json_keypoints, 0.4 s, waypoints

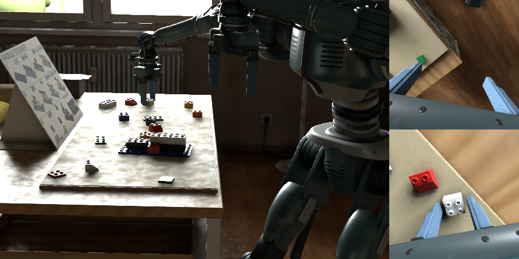R 108 -783 34, -1 0 -100, -93 -37 1, 45. L 444 57 255, 0 0 -100, 0 100 0, 110. Base. Camera 1360 1111 520, -59 -77 -25, -79 61 2
{"right": {"points": [108.7, -782.6, 153.5, 138.2, -770.8, 33.3, 77.5, -795.0, 33.8]}, "left": {"points": [444.3, 56.5, 374.5, 444.4, 121.5, 254.5, 444.4, -8.5, 254.5]}, "base": [0.0, 0.0, 0.000]}

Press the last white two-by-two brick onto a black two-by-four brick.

{"right": {"points": [108.5, -782.4, 152.2, 119.5, -778.1, 32.1, 96.0, -787.5, 32.3]}, "left": {"points": [444.4, 56.6, 374.4, 444.4, 121.6, 254.4, 444.5, -8.4, 254.4]}, "base": [-0.2, -0.1, 0.000]}
